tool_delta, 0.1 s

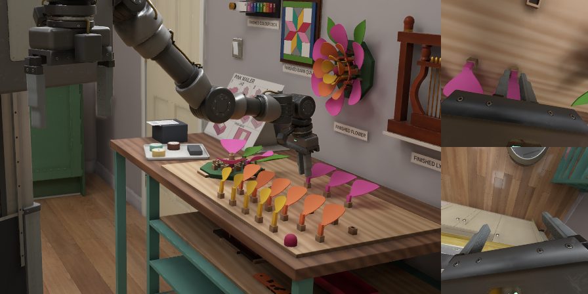R -206 172 907, 0 100 0, 59 0 81, 110. L 273 528 1920, 15 99 7, -44 0 90, 22. Base. Camera 1432, 1 23 97, 100 -2 0

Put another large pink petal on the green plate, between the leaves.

L500501504499499500500
